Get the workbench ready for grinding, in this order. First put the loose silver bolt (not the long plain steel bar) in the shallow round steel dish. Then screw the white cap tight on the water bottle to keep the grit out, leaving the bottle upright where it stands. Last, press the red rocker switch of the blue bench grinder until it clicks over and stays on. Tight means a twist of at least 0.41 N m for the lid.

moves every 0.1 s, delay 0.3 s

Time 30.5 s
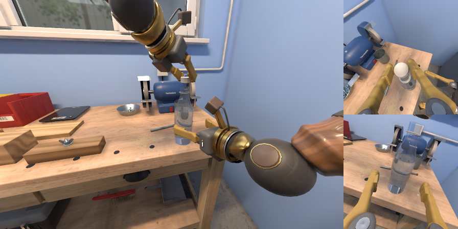C523 R514546329463521590592500538097e578478252 L511511345551559563577500437032e423428302

hold
L498500498
L497502496
L497504495
L496505494
L496505495
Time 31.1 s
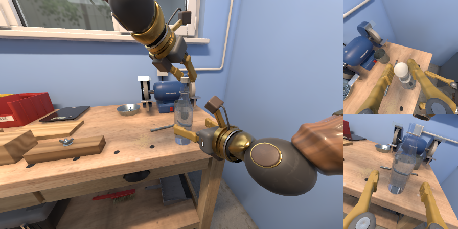C523 R514545329463521590592500538097e578478252 L511511345551559563577500437032e423428302

L497506496
L498506498
L499507498
L499507499
L498507499
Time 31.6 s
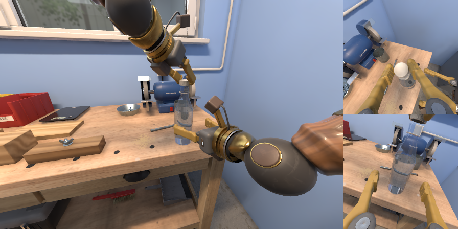C523 R514545329463521590592500538097e578478252 L510513344551559563577500437032e422430303

R500499498 L498499498
hold
hold
hold
R498498498
